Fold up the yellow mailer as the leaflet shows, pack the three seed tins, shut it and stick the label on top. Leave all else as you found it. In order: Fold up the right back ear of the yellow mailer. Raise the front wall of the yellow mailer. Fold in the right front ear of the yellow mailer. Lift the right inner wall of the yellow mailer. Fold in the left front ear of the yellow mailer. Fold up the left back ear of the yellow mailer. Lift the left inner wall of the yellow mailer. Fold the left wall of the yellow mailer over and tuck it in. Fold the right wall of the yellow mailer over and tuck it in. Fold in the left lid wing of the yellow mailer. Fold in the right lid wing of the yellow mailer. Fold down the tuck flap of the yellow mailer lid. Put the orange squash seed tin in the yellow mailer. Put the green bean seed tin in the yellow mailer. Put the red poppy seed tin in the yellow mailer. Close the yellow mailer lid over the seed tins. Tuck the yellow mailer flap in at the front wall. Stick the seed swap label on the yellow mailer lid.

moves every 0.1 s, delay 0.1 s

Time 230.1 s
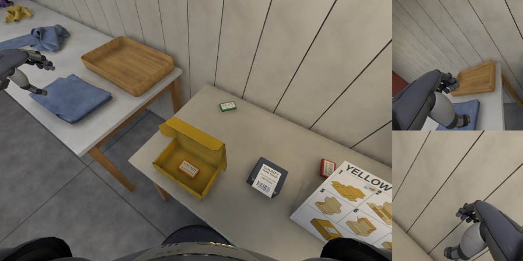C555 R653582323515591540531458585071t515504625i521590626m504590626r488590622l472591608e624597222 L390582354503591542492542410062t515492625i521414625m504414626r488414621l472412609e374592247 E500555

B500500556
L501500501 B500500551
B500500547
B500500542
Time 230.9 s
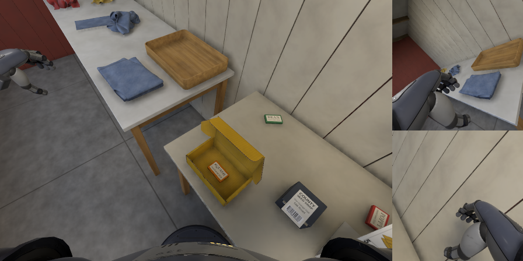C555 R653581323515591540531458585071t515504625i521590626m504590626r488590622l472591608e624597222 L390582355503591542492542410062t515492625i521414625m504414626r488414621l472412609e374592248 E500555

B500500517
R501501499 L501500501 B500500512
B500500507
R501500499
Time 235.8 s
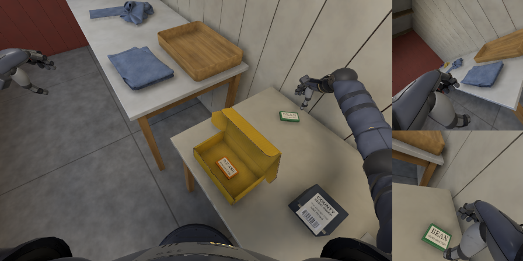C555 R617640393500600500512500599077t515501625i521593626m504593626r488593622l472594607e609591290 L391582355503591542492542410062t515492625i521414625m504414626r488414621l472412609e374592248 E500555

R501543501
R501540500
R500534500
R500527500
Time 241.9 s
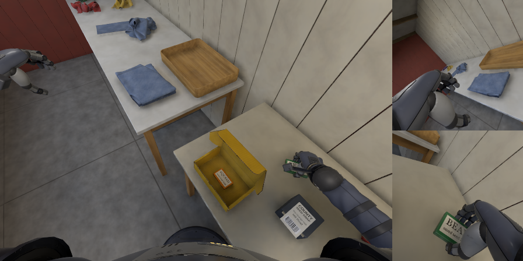C555 R604669325508599508531490594051t515512624i521578625m504578626r487577621l472574609e618603220 L391582355503591542492542410062t515492625i521414625m504414626r488414621l472412609e374592248 E500555

R478499443498525499500e457516455
R470500448497524501500e451516461
R461501453497520502500e449514467
R453503459498515503500e451511472
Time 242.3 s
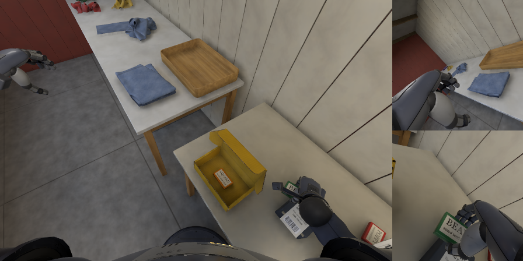C555 R594668296510599504562491578051t515512624i521578625m504578626r487577621l472574609e601608200 L391582355503591542492542410062t515492625i521414625m504414626r488414621l472412609e374592248 E500555

R448506465499511505500e454506476
R446507470500507506500e457502479
R444507474500504506500e462499482
R441506482500503506500e475504495
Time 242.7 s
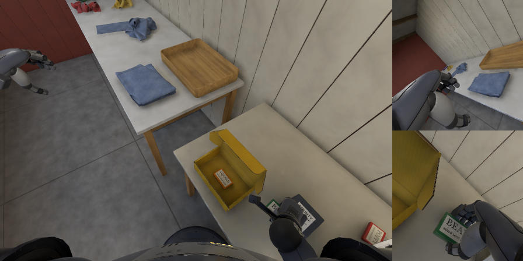C555 R571669280504600502576496565051t515512624i521578625m504578626r487577621l472574609e581611188 L391582355503591542492542410062t515492625i521414625m504414626r488414621l472412609e374592248 E500555

R440506492501502505500e487512511
R443506508500500504500e490524528 L500500500
R446504523499498503500e491534546
R455502538499497501500t499523496r501497500e493537562 L501500501
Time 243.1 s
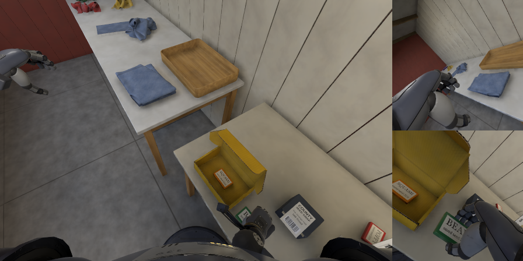C555 R545672277497600503578500563051t515512624i521578625m504578626r487577621l472574609e572616192 L391582355503591542492542410062t515492625i521414625m504414626r488414621l472412609e375592248 E500555

R464501549499495499500e484532563
R470499555498494498500e473524558
R473498556498495498500e469517554
R479498546499496499500
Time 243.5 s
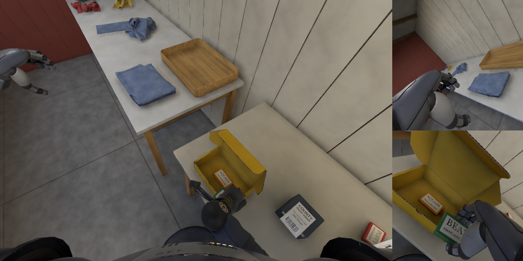C555 R528672296499600501574500568051t515512624i521578625m504578626r488578622l472574609e564630218 L391582355503591542492542410062t515492625i521414625m504414626r488414621l472412609e374592248 E500555

R486499531499497499500
R493499516500498500500
hold
hold
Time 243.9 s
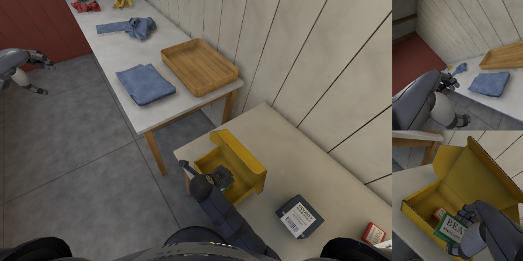C555 R521672311501600500570500571051t515512624i521578625m504578626r488578622l472574609e556633231 L391582355503591542492542410062t515492625i521414625m504414626r488414621l472412609e375592248 E500555

R501500499
R501501501
R510506511500504500500
R521512523500509500500
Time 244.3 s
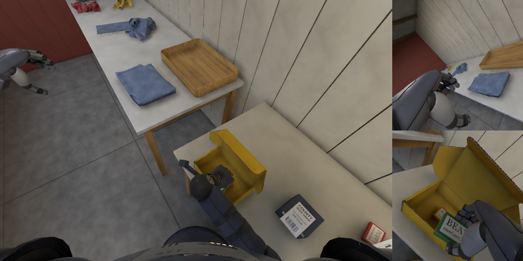C555 R521672311500600500570500571051t515512624i521578625m504578626r488578622l472574609e556633232 L391582355503591542492542410062t515492625i521414625m504414626r488414621l472412609e374592248 E500555

R525514528500510500500
R524515526500508500500e504500520 L501500501
R516520518500505500500t501522496e511500519
R507527508500503500500e512500515
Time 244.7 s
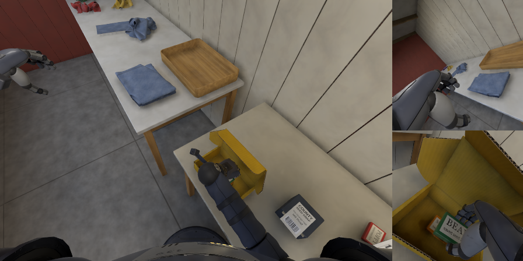C555 R529677320500600500578500562051t515512624i521578625m504578626r488578622l472574609e556633239 L391582355503591542492542410062t515492625i521414625m504414626r488414621l472412609e374592248 E500555

R502529503501502500500e511500513
R501527502501502500500t501524496i499488498r500496499e508499512
R500522501t501525496i499487498m501492498e503499508
R501516500
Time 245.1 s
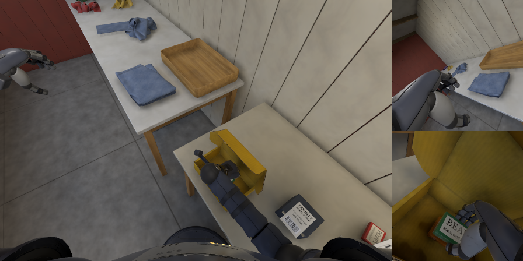C555 R532691325500600500581500558051t515512624i521578625m504578626r488577622l472574609e560633245 L391582355503591542492542410062t515492625i521414625m504414626r488414621l472412609e374592248 E500555

R500509499500500500500
hold
hold
hold
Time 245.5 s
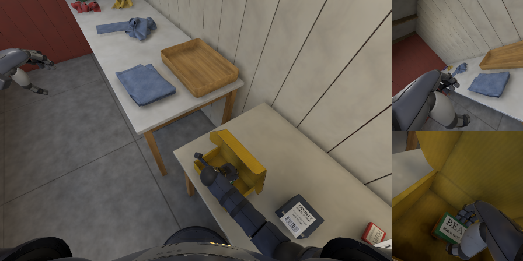C555 R532695325500600500582500558051t515512624i521578625m504578625r488577621l472574609e560633246 L391582355503591542492542410062t515492625i521414625m504414626r488414621l472412609e374592248 E500555

Rt501522497i500489499m500494499r500497500
Rt500509500i500495500m500497500r500499500
Rt500499500i500501500m500501500r500501500
Rt500498500i500502500m500502500r500502500l500502500
Rt500498500i500503500m500503500r500503500l500504500
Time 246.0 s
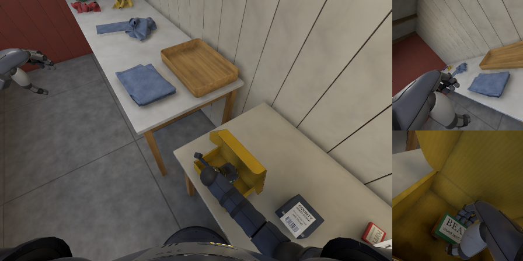C555 R532695325500600500582500558053t515511625i521578626m504578626r488578622l472574609e560633246 L391582355503591542492542410062t515492625i521414625m504414626r488414621l472412609e374592248 E500555

Rt500497500i500504500m500504500r500504500l500505500
Rt500492500i500509500m500510500r500511500l500515499
Rt500494500l501512500
Rt500497500
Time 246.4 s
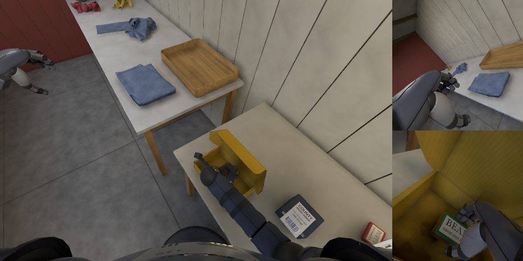C555 R532695325500600500582500558067t515505625i521586626m504586626r488586622l472586609e560633246 L391582355503591542492542410062t515492625i521414625m504414626r488414621l472412609e374592248 E500555

hold
Rl500502499
hold
hold
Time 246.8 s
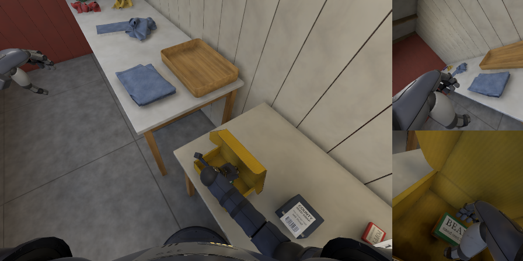C555 R532695325500600500582500558071t515503624i521589625m504590626r488590622l473590609e560633246 L391582355503591542492542410062t515492625i521414625m504414626r488414621l472412609e374592248 E500555

R500486500
R498470498500499500500
R489457485500494500500
R476450473499488500500e506501485
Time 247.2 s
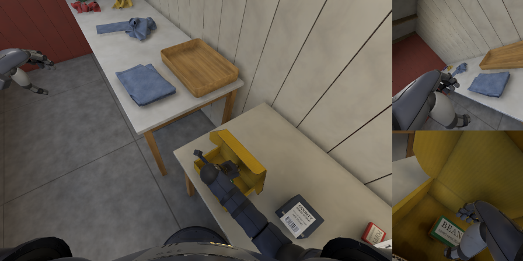C555 R531686323500600500580500559071t515503625i521589625m504590626r488590622l473592608e561633245 L391582355503591542492542410062t515492625i521414625m504414626r488414621l472412609e374592248 E500555

R465459471499483500500e503500490
R458470478498478501500
R458470494497473503500
R460463510497470504500
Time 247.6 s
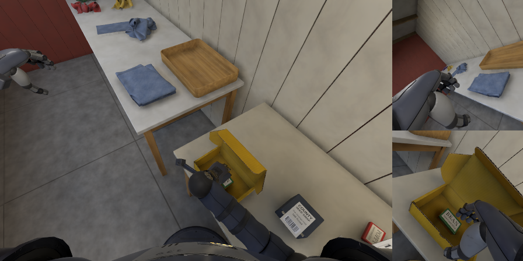C555 R515669313499600498560502580071t515503625i521589625m504590626r488590622l473592608e562633241 L391582355503591542492542410062t515492625i521414625m504414626r488414621l472412609e374592248 E500555

R465458517497469504500
R469454518498469505500e498496538
R473452519500468505500e502493541
R479452522503466505500
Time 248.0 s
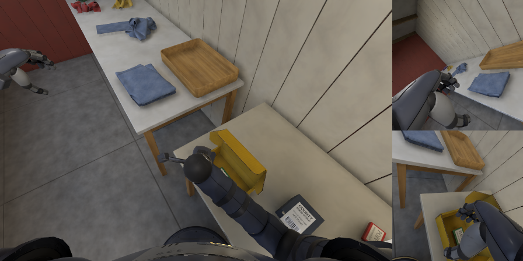C555 R500650319495600494516507598071t515503625i521589625m504590626r488590622l473592608e560632253 L391582355503591542492542410062t515492625i521414625m504414626r488414621l472412609e374592248 E500555

R487453526509463507500e527484544
R496456529514461508500e546479542
R507462531519461509500e555477527
R514467531522462510500e560475514
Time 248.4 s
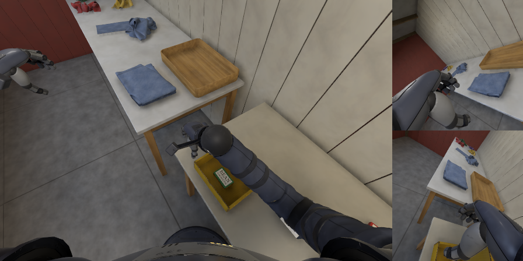C555 R495630331487599505459490591071t515503625i521589625m504590626r488590622l473592608e571625272 L391582355503591542492542410062t515492625i521414625m504414626r488414621l472412609e375592248 E500555

R517471529522464510500
R516474527520469510500
R511484518512482507500
R505495508504495504500
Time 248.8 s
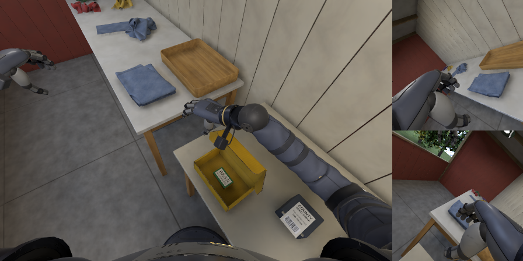C555 R500618344468592523425460553071t515503625i521589625m504590626r488590622l473592608e594613279 L391582355503591542492542410062t515492625i521414625m504414626r488414621l472412609e374592248 E500555

R500500502
hold
hold
B500500498
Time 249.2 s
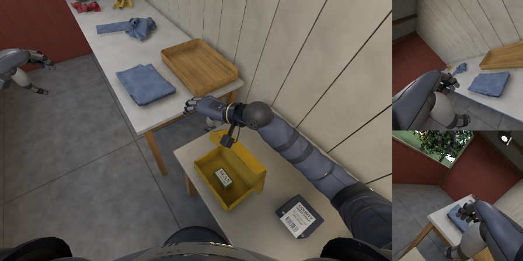C555 R500617345465591524425458551071t515503625i521589625m504590626r488590622l473592608e597611279 L391582355503591542492542410062t515492625i521414625m504414626r488414621l472412609e375592248 E500555

B500500493
B500500486
B500500479
R501500500 B500500474
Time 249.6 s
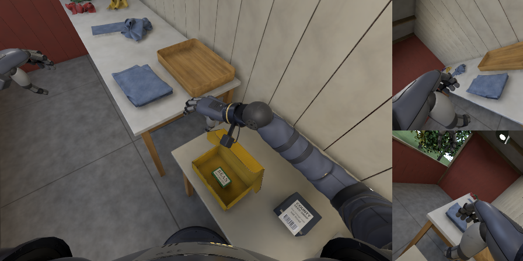C555 R500617345465591524425458552071t515503625i521589625m504590626r488590622l473592608e597611280 L391582355503591542492542410062t515492625i521414625m504414626r488414621l472412609e374592247 E500555

R502500500 B500500469
B500500464
L501500501 B500500459
B500500454
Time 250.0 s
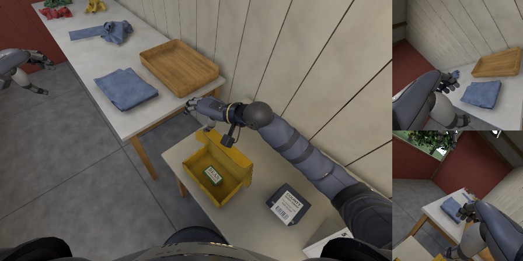C555 R501617345465591524425458552071t515503625i521589625m504590626r488590622l473592608e597611280 L391582355503591542492542410062t515492625i521414625m504414626r488414621l472412609e374592246 E500555

L501499500 B500500450
R501500500 B500500445
B500500441
L501500500 B500500437
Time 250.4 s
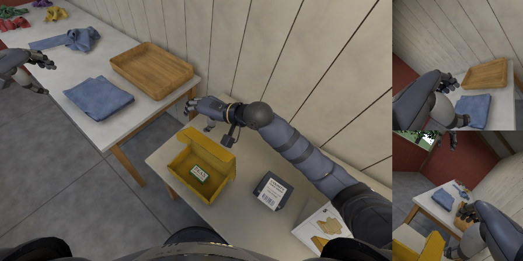C555 R501617345465591524425458552071t515503625i521589625m504590626r488590622l473592608e596611281 L391582355503591542492542410062t515492625i521414625m504414626r488414621l472412609e374592245 E500555

B500500433
L501500500 B500500430
B500500427
B500500425
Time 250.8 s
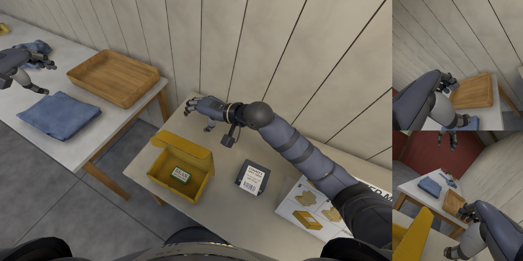C555 R501617345465591524425458552071t515503625i521589625m504590626r488590622l473592608e596611281 L391582355503591542492542410062t515492625i521414625m504414626r488414621l472412609e374592245 E500555

B500500422
B500500420
R501499500 B500500418
L501500500 B500500417
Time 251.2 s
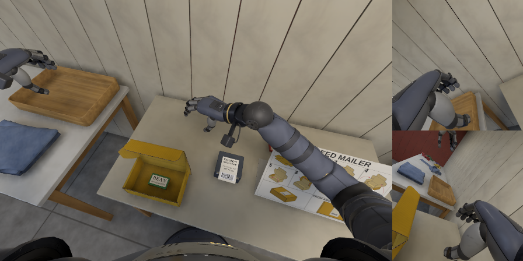C555 R501617345465591524425458552071t515503625i521589625m504590626r488590622l473592608e596611282 L391582355503591542492542410062t515492625i521414625m504414626r488414621l472412609e374592244 E500555

B500500416
B500500416
R500500499 B500500416
B500500416
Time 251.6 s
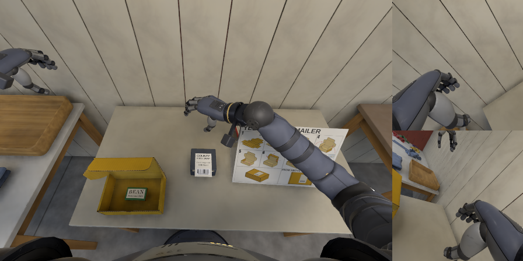C555 R501617345465591524425458552071t515503625i521589625m504590626r488590622l473592608e596611282 L391582356503591542492542410062t515492625i521414625m504414626r488414621l472412609e374592244 E500555

B500500417
B500500418
B500500420
B500500422
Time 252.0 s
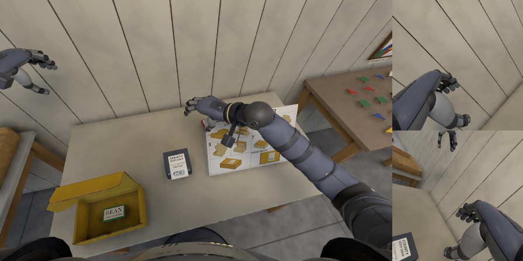C555 R501617345465591524425458552071t515503625i521589625m504590626r488590622l473592608e596611282 L391582356503591542492542410062t515492625i521414625m504414626r488414621l472412609e374592244 E500555

B500500424
B500500426
B500500430
B500500433
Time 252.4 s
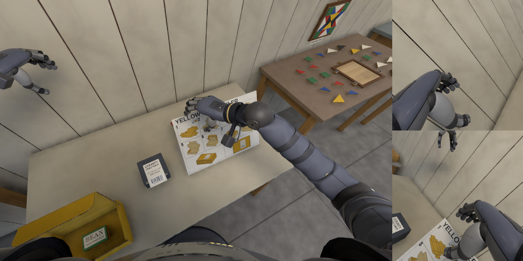C555 R501617345465591524425458552071t515503625i521589625m504590626r488590622l473592608e596611281 L391582356503591542492542410062t515492625i521414625m504414626r488414621l472412609e374592245 E500555

L499499499 B500500437
B500500441
B500500445
B500500449
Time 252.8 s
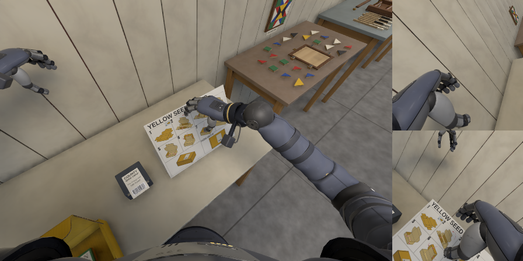C555 R501617345465591524425458552071t515503625i521589625m504590626r488590622l473592608e596611281 L391582355503591542492542410062t515492625i521414625m504414626r488414621l472412609e374592245 E500555

B500500454
B500500459
R499500500 B500500464
L499500499 B500499470
